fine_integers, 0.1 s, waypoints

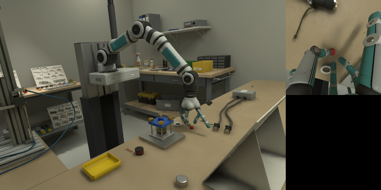R 680 64 41, 0 -1 -100, -54 -84 1, 31, tips 0 -23 146, 113 -37 129, 14 19 147, -14 19 147, -112 -37 129. Camera 1165 -801 465, -68 70 -25, 73 68 -8
67958,6430,4107,30081,-8757,-41,3108,0,-2335,14645,11251,-3680,12930,1392,1891,14696,-1393,1929,14672,-11250,-3682,12933

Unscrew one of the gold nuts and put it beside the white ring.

66343,829,10107,28095,-12531,-497,3090,0,-2419,14644,11276,-3695,12975,1421,1960,14613,-1403,1982,14579,-11270,-3698,12976
